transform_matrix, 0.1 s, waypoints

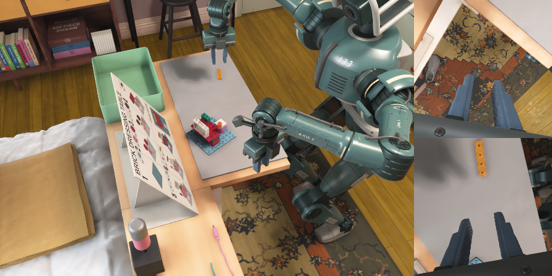R 426 -253 139, 0 0 -100, -99 14 0, 30. L 465 251 140, 0 0 -100, -92 -40 0, 24. Base. Camera 789 862 1028, -17 -64 -75, -96 29 -3
right matrix: -0.137 -0.991 -0.004 0.426 -0.991 0.137 0.000 -0.253 0.000 0.004 -1.000 0.139; gripper: 0.030
left matrix: 0.400 -0.917 -0.003 0.465 -0.917 -0.400 0.001 0.251 -0.002 0.003 -1.000 0.140; gripper: 0.024
base: 0.000 0.000 0.000

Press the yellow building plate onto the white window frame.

right matrix: -0.189 -0.982 -0.004 0.414 -0.982 0.189 0.000 -0.291 0.000 0.004 -1.000 0.108
left matrix: 0.399 -0.917 0.001 0.465 -0.917 -0.399 0.005 0.252 -0.004 -0.003 -1.000 0.140
